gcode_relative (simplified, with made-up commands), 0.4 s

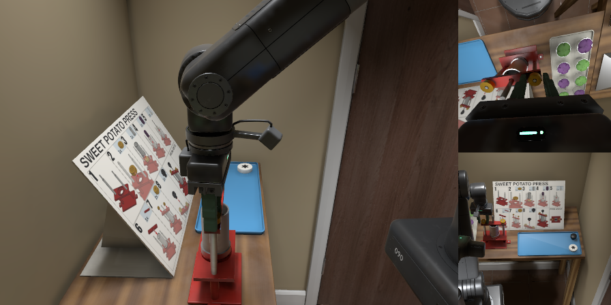R 518 -53 193, 0 0 -100, 17 99 0, 34. Base. Camera 512 359 498, -4 -90 -43, -100 5 0

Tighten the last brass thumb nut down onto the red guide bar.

G91 G1 X0.2 Y0.4 Z0.4 A0.1 B0.0 C21.4 S28.2
